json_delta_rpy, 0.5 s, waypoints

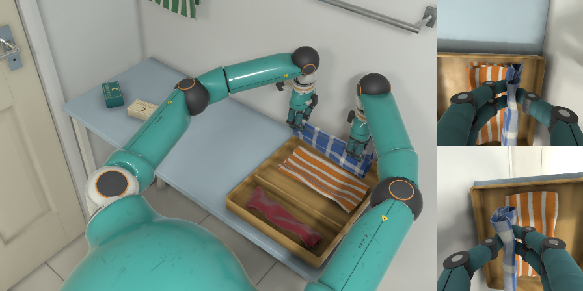R 691 -49 139, 16 0 -99, -99 0 -16, 1, tips 0 -13 146, 12 5 147, -12 5 147. L 690 134 140, 17 0 -98, 98 0 17, 3, tips 0 13 145, 12 -8 147, -12 -6 146. Base. Camera -214 -327 966, 56 48 -68, 66 -75 1

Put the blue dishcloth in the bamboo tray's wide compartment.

{"right": {"position": {"x": 10.1, "y": -15.0, "z": -9.3}, "rotation": {"roll": 0.0, "pitch": -0.1, "yaw": 0.0}, "grip": 0.00, "thumb": {"thumb_x": 0.0, "thumb_y": 14.6, "thumb_z": -6.2}, "index": {"index_x": 0.0, "index_y": -12.3, "index_z": -5.6}, "middle": {"middle_x": 0.0, "middle_y": -11.6, "middle_z": -5.8}}, "left": {"position": {"x": 11.1, "y": -15.2, "z": -8.3}, "rotation": {"roll": -0.4, "pitch": -0.3, "yaw": 0.0}, "grip": 0.00, "thumb": {"thumb_x": 0.0, "thumb_y": -13.3, "thumb_z": -5.8}, "index": {"index_x": 0.0, "index_y": 10.4, "index_z": -4.3}, "middle": {"middle_x": 0.0, "middle_y": 9.9, "middle_z": -4.2}}, "base": {"forward": -0.1, "left": 0.3, "turn_left": 0.0}}
